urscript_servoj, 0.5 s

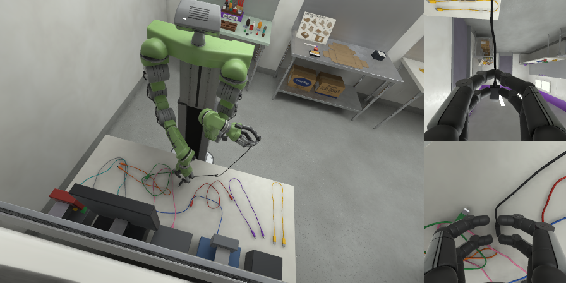R joints -39 -13 67 52 130 132 104, 416 66 43, 3 -1 -100, 41 91 0, 11, tips 19 -16 129, 18 11 128, -18 12 128, -18 -12 128. L joints -15 -17 51 124 16 154 48, 285 378 384, -5 94 -34, -100 -5 0, 0, tips 19 4 146, 18 -5 146, -18 -15 145, -18 14 146. Torso joints 746. Base. Camera 891 204 1124, -59 -2 -81, -23 96 14
servoj([-0.6827, -0.2339, 1.1700, 0.9056, 2.2705, 2.3037, 1.8236]) # right
rq_move(233) # right
set_thumb([0.019, -0.016, 0.129]) # right
set_index([0.018, 0.011, 0.128]) # right
set_middle([-0.018, 0.012, 0.128]) # right
set_ring([-0.018, -0.012, 0.128]) # right
servoj([-0.2540, -0.2895, 0.8828, 2.1665, 0.2818, 2.6863, 0.8366]) # left
rq_move(255) # left
set_thumb([0.019, 0.004, 0.146]) # left
set_index([0.018, -0.005, 0.146]) # left
set_middle([-0.018, -0.015, 0.145]) # left
set_ring([-0.018, 0.014, 0.146]) # left
set_torso([0.746])
set_base([0.000, 0.000, 0.0000])

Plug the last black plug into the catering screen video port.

servoj([-0.6980, -0.2439, 1.1577, 0.9152, 2.2853, 2.2756, 1.7979]) # right
rq_move(217) # right
set_thumb([0.019, -0.018, 0.130]) # right
set_index([0.018, 0.017, 0.130]) # right
set_middle([-0.018, 0.018, 0.130]) # right
set_ring([-0.018, -0.018, 0.130]) # right
servoj([-0.2539, -0.2894, 0.8825, 2.1662, 0.2827, 2.6857, 0.8374]) # left
set_thumb([0.019, -0.034, 0.116]) # left
set_index([0.018, 0.046, 0.096]) # left
set_middle([-0.018, 0.036, 0.104]) # left
set_ring([-0.018, -0.037, 0.102]) # left
